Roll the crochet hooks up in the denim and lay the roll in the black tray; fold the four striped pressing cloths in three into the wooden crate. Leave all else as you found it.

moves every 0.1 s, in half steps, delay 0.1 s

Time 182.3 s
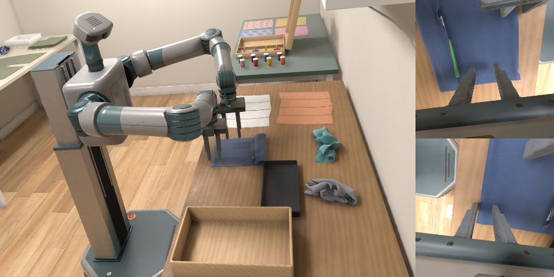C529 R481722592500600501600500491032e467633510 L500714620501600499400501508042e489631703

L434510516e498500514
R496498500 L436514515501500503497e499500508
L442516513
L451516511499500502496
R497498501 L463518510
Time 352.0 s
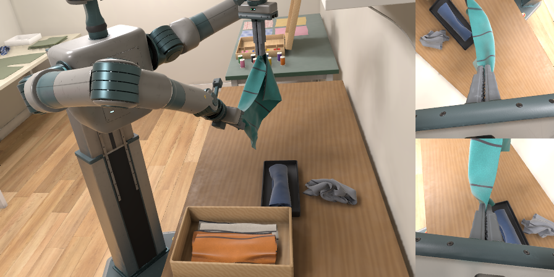C529 R511664550540568562584500446002e443574449 L535615588500600500423500564003e536582665

R494498504
hold
hold
hold
hold
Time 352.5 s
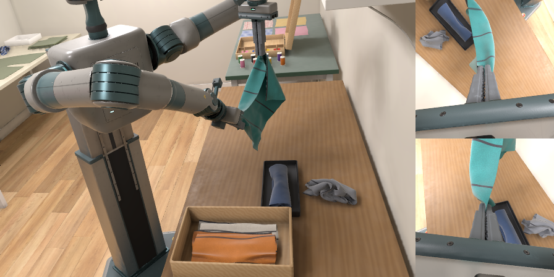C529 R511664550540568562584500446002e443574449 L535615588500600500423500564003e536582665

R487486485497500501500 L500506500500476500500
R481474470494500504500e488418523 L504516500500452500500
R477464459491500505500e476416514 L506522501500436500500
R477462459491500505500e468450492 L504522502498432499500
R475464463490498507500e465488471 L504522502498434499500
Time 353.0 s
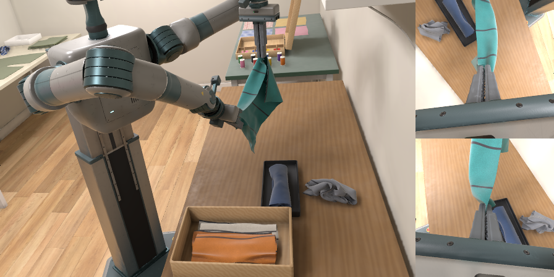C529 R509660545539570559584500445002e439562450 L536618588500600500409500541003e535584666

R476466465490498507500e463510460 L504522500500436500500
R480466467490496507500e467514461 L504524500500438500500
R482466468491498505500 L504524500500438500500
R485464469491498505500 L504526502500436500500
R485462469490498507500 L503526503500434500500
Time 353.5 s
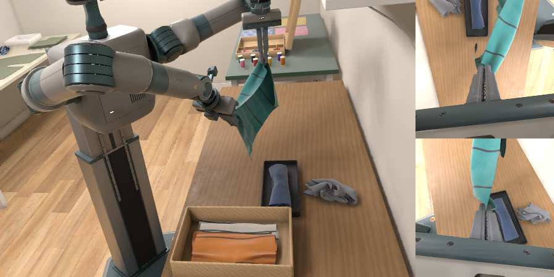C529 R505652537535576555584500446002e431561443 L538624588500600500400500492003e535587668

R485462469490498507500 L503528503500432500500
R485462469490498509500 L503528503500432500500
R487462470490498507500 L502530501500434500500
R488464473490498507500 L502528501500438500500
R490466474490498507500e488478501 L501526503500442500500
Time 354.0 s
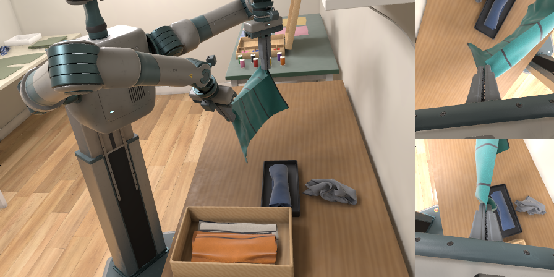C529 R503644530530582549585500448002e426559440 L539631589500600500417500444003e534590669

R488468477490498507500e491478505 L501522503499446497500
R489472480491498505500 L501520503499452497500
R490478483492498503500 L501518503500460500500
R493482486495500502500 L501512503500472500500
R494486489 L499508502500482500490
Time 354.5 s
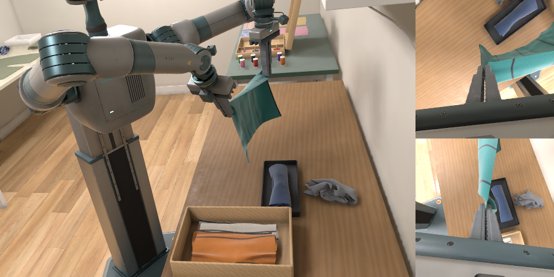C529 R502638526526586544586500449002e424554441 L540636589500600499444499417004e533593671

L499502502501490498500
L498500504
L498498504503500499500
hold
hold
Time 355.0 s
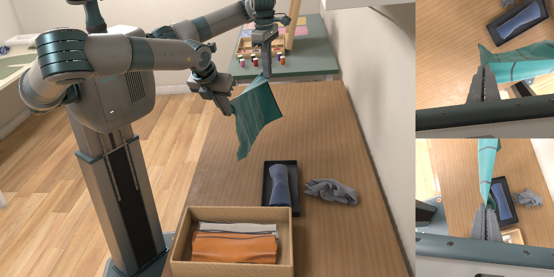C529 R502637525526587543586500449002e424553441 L540637589500600499449499414003e533593671

hold
hold
hold
hold
hold
